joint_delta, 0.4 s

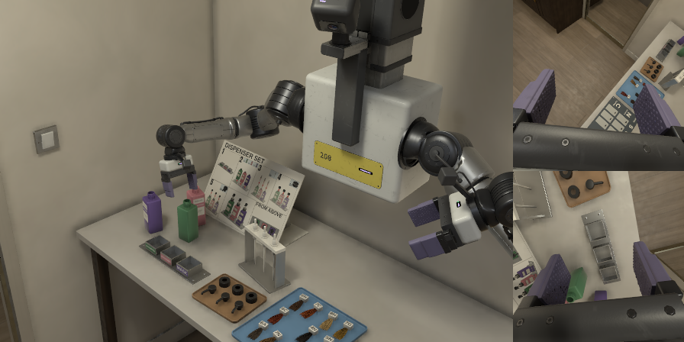R joints -48 40 52 116 76 -97 87, 169 -554 339, 7 30 -95, 98 -17 2, 76. L joints 21 58 23 125 -70 88 -14, 389 354 687, 43 -75 -51, -86 -51 3, 94. Torso joints 672. Base. Camera 1307 767 1313, -66 -59 -46, -67 75 1

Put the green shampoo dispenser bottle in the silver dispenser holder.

R464463512382421559298500 L501501499500500500500500 B500500500
